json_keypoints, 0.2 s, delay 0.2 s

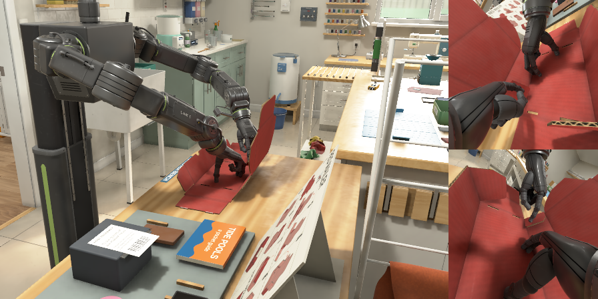R 530 -37 13, 1 1 -100, 62 78 1, 70, tips 12 -4 104, 20 79 105, 5 80 104, -8 33 55, -18 33 49. L 541 112 39, 0 -1 -100, -70 71 -1, 0, tips 27 -66 79, 26 -93 102, 5 -34 53, -8 -32 50, -19 -32 46. Base. Camera 879 -1169 535, -29 89 -34, 95 31 2
{"right": {"points": [528.9, -38.0, 133.5, 501.5, -72.1, 13.0, 557.6, -1.3, 14.0], "thumb": [12.4, -3.6, 104.0], "index": [19.7, 79.0, 105.3], "middle": [4.8, 79.6, 104.1], "ring": [-8.0, 33.5, 55.0], "little": [-17.6, 33.3, 49.5]}, "left": {"points": [540.7, 113.3, 158.7, 533.9, 119.3, 38.6, 547.9, 105.0, 38.7], "thumb": [27.2, -65.8, 79.3], "index": [25.7, -92.7, 101.7], "middle": [4.5, -34.0, 53.3], "ring": [-8.4, -31.8, 49.5], "little": [-18.6, -31.7, 45.9]}, "base": [0.0, 0.0, 0.000]}

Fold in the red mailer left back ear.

{"right": {"points": [528.0, -38.6, 117.0, 500.3, -72.7, -3.0, 555.0, -3.5, -2.9], "thumb": [12.2, -1.2, 105.0], "index": [19.5, 79.7, 105.4], "middle": [5.5, 79.6, 105.3], "ring": [-8.1, 33.4, 55.0], "little": [-17.4, 33.4, 49.5]}, "left": {"points": [516.8, 180.1, 167.7, 517.7, 178.9, 47.3, 531.6, 164.7, 49.2], "thumb": [27.5, -65.8, 79.8], "index": [24.0, -92.5, 101.6], "middle": [4.6, -34.0, 53.3], "little": [-18.2, -31.6, 46.2]}, "base": [0.0, -0.1, 0.000]}
